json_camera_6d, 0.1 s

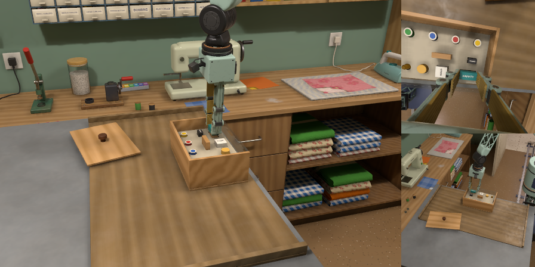R 43 -35 1243, -2 86 51, -26 -50 83, 49. Camera 622, 0 -90 -44
{"arm": {"position": [0.043, -0.035, 1.243], "rotation": [-0.966, 0.115, -0.230, -0.256, -0.496, 0.830], "gripper": 0.049}}

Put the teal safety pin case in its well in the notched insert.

{"arm": {"position": [0.043, -0.031, 1.245], "rotation": [-0.966, 0.115, -0.230, -0.256, -0.496, 0.830], "gripper": 0.045}}
